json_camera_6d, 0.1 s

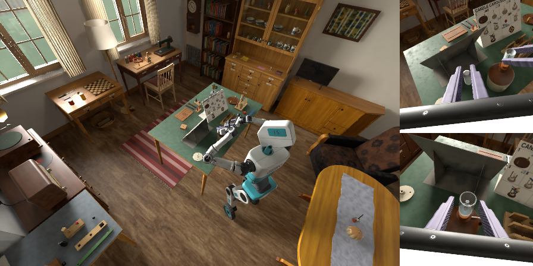R 292 -96 1803, -72 15 68, 43 -67 60, 58. L 184 -47 1598, -35 -16 92, 91 -27 30, 19. Base. Camera 1589, 6 -64 -76
{"right": {"position": [0.292, -0.096, 1.803], "rotation": [-0.548, -0.724, -0.418, 0.431, -0.673, 0.601], "gripper": 0.058}, "left": {"position": [0.184, -0.047, 1.598], "rotation": [-0.202, -0.950, -0.239, 0.915, -0.270, 0.300], "gripper": 0.019}, "base": [0.000, 0.000, 0.000]}

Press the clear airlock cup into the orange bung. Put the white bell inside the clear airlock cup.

{"right": {"position": [0.318, -0.103, 1.780], "rotation": [-0.548, -0.724, -0.419, 0.431, -0.673, 0.600], "gripper": 0.058}, "left": {"position": [0.185, -0.047, 1.597], "rotation": [-0.202, -0.950, -0.239, 0.915, -0.270, 0.301], "gripper": 0.000}, "base": [0.000, 0.000, 0.000]}
